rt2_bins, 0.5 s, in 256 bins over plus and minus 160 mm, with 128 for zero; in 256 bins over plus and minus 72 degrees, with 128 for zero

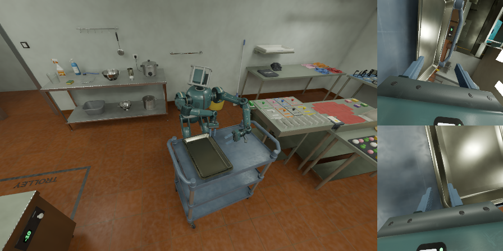R 431 -19 888, 49 -18 -85, 1 -98 21, 36. L 598 24 962, 0 -94 -34, 1 -34 94, 77. Base. Camera 1323 -616 1882, -71 28 -64, 34 94 3

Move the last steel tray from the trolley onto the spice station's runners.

0 137 125 107 128 128 128 171 128 128 128 128 128 128 77 128 128 128
